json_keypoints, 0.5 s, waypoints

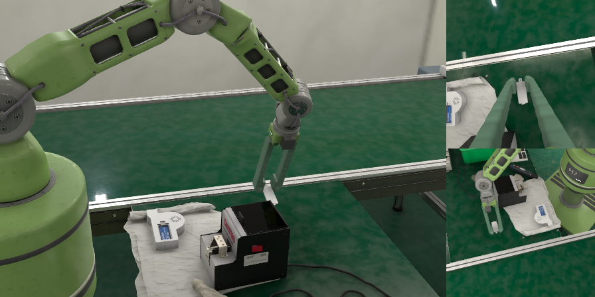R 749 -131 86, 13 31 -94, 84 -54 -7, 26. Camera -367 -960 914, 66 59 -46, 67 -74 1
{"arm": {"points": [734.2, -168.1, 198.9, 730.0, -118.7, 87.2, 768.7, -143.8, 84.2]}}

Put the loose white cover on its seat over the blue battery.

{"arm": {"points": [525.4, -99.2, 190.5, 556.7, -32.1, 93.8, 587.2, -60.7, 92.9]}}
